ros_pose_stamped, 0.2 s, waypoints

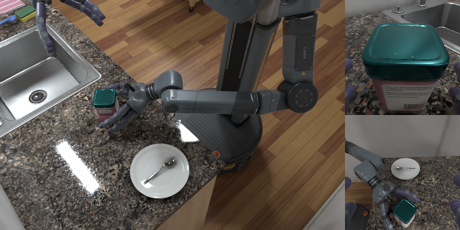R 661 -106 365, -2 82 -58, 100 1 -2, 151, tips 22 -87 176, 22 87 176, -22 87 176, -22 -87 176. L 657 -37 45, 67 -57 -47, -64 -77 0, 151, tips 22 87 177, 22 -86 176, -22 -86 176, -22 86 176. Camera 889 611 902, -37 -45 -82, -75 66 -2
right_pose: {position: {x: 0.6615, y: -0.1057, z: 0.3651}, orientation: {x: -0.626, y: -0.629, z: -0.319, w: 0.333}}
right_gripper: {position: 0.1513}
right_thumb: {thumb_x: 0.0221, thumb_y: -0.0874, thumb_z: 0.1760}
right_index: {index_x: 0.0221, index_y: 0.0872, index_z: 0.1761}
right_middle: {middle_x: -0.0221, middle_y: 0.0872, middle_z: 0.1761}
right_ring: {ring_x: -0.0221, ring_y: -0.0872, ring_z: 0.1761}
left_pose: {position: {x: 0.6569, y: -0.0367, z: 0.0454}, orientation: {x: 0.806, y: -0.293, z: 0.482, w: 0.177}}
left_gripper: {position: 0.1513}
left_thumb: {thumb_x: 0.0221, thumb_y: 0.0875, thumb_z: 0.1765}
left_index: {index_x: 0.0221, index_y: -0.0862, index_z: 0.1763}
left_middle: {middle_x: -0.0221, middle_y: -0.0863, middle_z: 0.1764}
left_ring: {ring_x: -0.0221, ring_y: 0.0863, ring_z: 0.1765}

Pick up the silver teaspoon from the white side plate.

right_pose: {position: {x: 0.6612, y: -0.1056, z: 0.3654}, orientation: {x: -0.626, y: -0.629, z: -0.319, w: 0.333}}
left_pose: {position: {x: 0.6568, y: -0.0367, z: 0.0453}, orientation: {x: 0.806, y: -0.293, z: 0.482, w: 0.177}}
left_thumb: {thumb_x: 0.0221, thumb_y: 0.0895, thumb_z: 0.1756}
left_index: {index_x: 0.0221, index_y: -0.0873, index_z: 0.1760}
left_middle: {middle_x: -0.0221, middle_y: -0.0874, middle_z: 0.1760}
left_ring: {ring_x: -0.0221, ring_y: 0.0873, ring_z: 0.1762}
